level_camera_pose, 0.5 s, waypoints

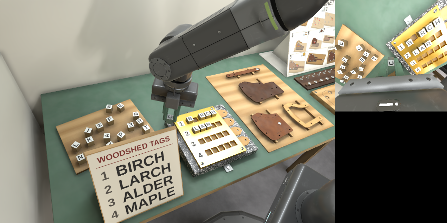R 56 463 405, 0 100 -1, 99 0 -17, 17. Base. Camera 554, 8 74 67, 99 -10 0
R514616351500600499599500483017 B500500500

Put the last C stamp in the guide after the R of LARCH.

R548618357500600500546500411000
